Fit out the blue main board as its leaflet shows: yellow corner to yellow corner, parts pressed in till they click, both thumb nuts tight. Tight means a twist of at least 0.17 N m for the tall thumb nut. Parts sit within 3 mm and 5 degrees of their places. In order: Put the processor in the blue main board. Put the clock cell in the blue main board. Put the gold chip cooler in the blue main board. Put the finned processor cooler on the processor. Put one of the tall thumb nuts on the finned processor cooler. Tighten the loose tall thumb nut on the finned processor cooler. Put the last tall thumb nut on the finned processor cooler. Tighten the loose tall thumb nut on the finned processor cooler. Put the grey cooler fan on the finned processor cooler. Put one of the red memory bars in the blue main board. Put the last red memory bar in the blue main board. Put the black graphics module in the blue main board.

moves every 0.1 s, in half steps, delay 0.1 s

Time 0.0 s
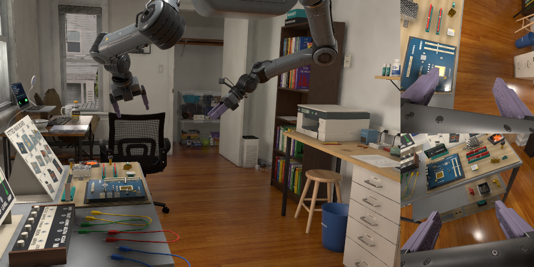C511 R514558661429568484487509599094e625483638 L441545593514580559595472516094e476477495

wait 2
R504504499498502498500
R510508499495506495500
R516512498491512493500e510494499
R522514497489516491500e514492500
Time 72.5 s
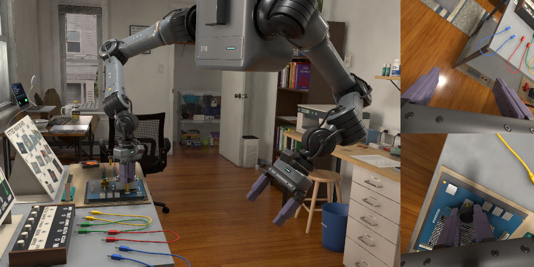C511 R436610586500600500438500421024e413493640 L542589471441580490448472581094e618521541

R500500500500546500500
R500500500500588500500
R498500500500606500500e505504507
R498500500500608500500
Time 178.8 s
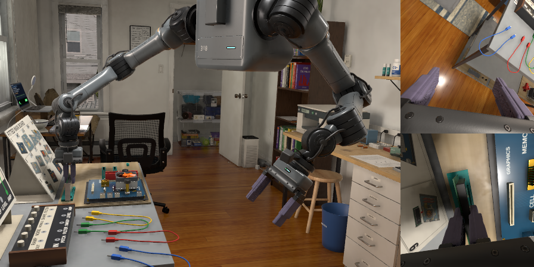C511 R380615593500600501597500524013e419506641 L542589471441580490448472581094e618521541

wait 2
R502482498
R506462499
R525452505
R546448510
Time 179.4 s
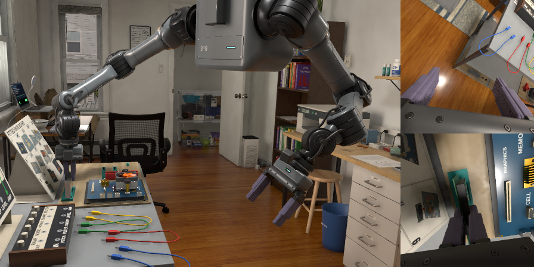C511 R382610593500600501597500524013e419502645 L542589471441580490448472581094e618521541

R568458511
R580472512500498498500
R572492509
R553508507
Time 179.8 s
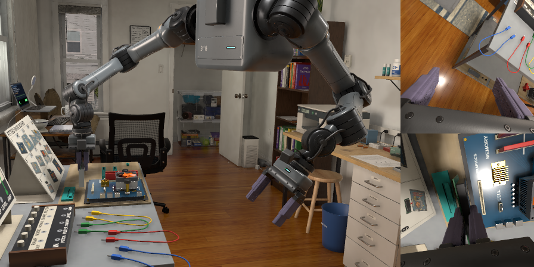C511 R395602595500600501597500525013e422497653 L542589471441580490448472581094e618521541

R531516504
R510518503
hold
R500502500
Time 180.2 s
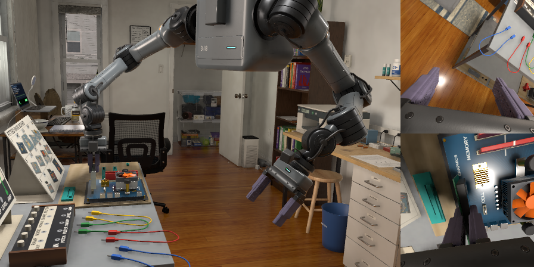C511 R403605596500600501597499525013e424498655 L542589471441580490448472581094e618521541

hold
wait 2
R498504500498500500500
R498510500
R500510500
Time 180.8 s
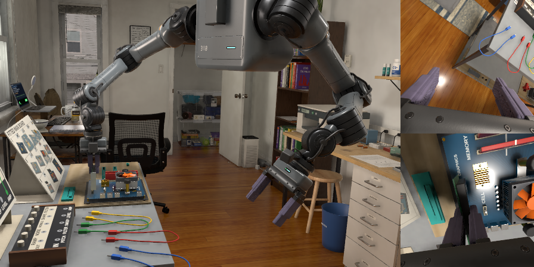C511 R402606596500600500597500525013e424498655 L542589471441580490448472581094e618521541

R500508500500498500500
R500508500
R500508500
R500508500
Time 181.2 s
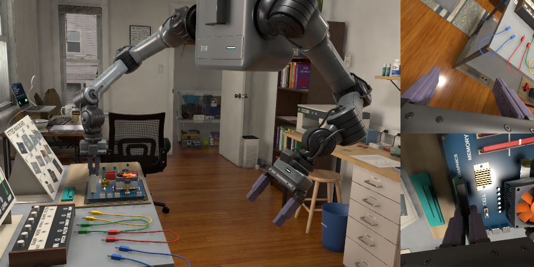C511 R402608596500600500597500526013e424499655 L542589471441580490448472581094e618521541

R498508500
R500504500
hold
hold
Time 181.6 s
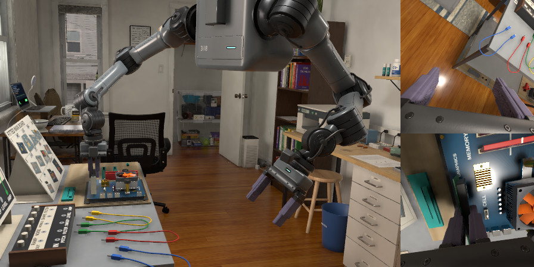C511 R403610596500600500597500525013e424500654 L542589471441580490448472581094e618521541

R500504500
R498508500
R500510500
R500512500
R500516500
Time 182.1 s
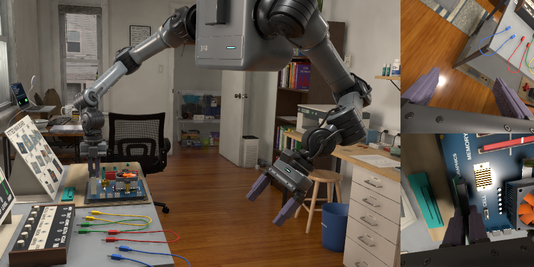C511 R402610596501600500597499525013e424500654 L542589471441580490448472581094e618521541

R498518500
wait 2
R500512500
R500508500
R498504500
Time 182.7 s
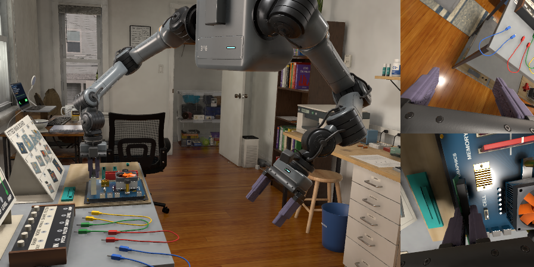C511 R403610596500600500597499526013e424500654 L542589471441580490448472581094e618521541

R498500500
hold
hold
R498500500498500500527
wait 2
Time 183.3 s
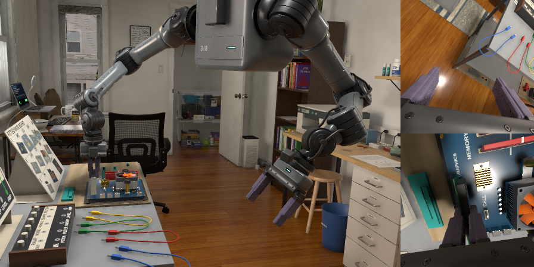C511 R403610596500600500597500526013e424500654 L542589471441580490448472581094e618521541

hold
hold
R502500500500500500500
R502498500
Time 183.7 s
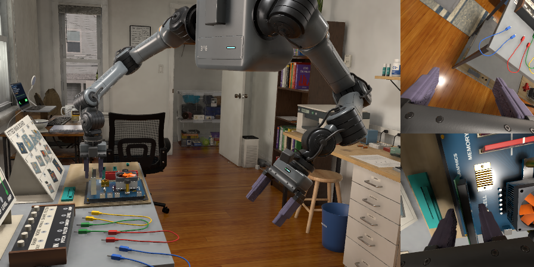C511 R402610596500600500597500526040e424500654 L542589471441580490448472581094e618521541

R500482500
R500462500500500502500
R502448500499500506500
R508442501498500514500
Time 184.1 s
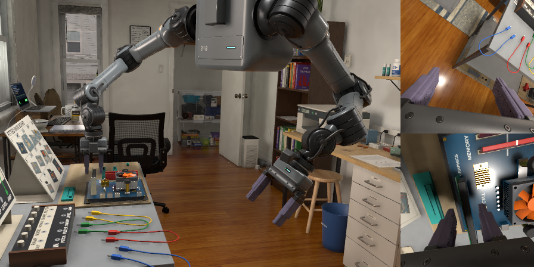C511 R402604596499600500597501526040e424498656 L542589471441580490448472581094e618521541

R517442504496500531500
R525444505492500545500
R527450503492500545500
R520458501493500537500
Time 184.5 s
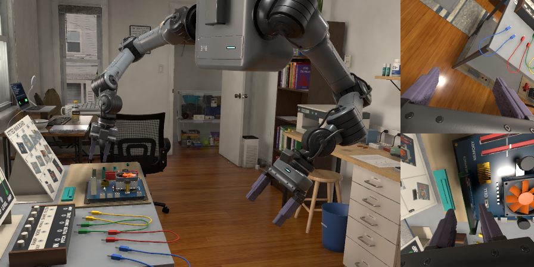C511 R407591597473596496593527525040e427487665 L542589471441580490448472581094e618521541

R512472500496500527500
R508482503498500516500
R504492501
hold
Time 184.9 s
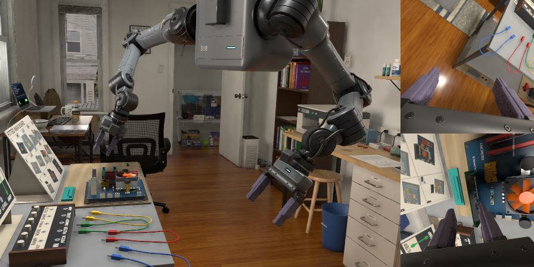C511 R409585597457590493587544524040e430481670 L542589471441580490448472581094e618521541

hold
hold
hold
hold
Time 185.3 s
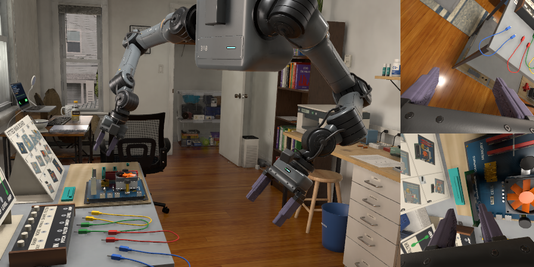C511 R409586597457590493587544524040e430481670 L542589471441580490448472581094e618521541

hold
hold
hold
hold
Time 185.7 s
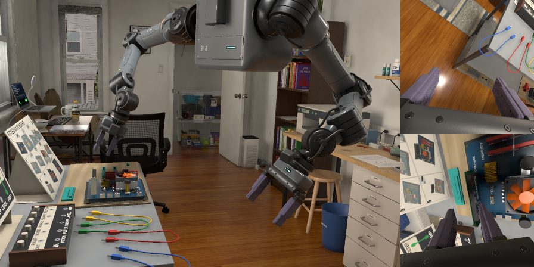C511 R409586597457590493587544524040e430481670 L542589471441580490448472581094e618521541

done
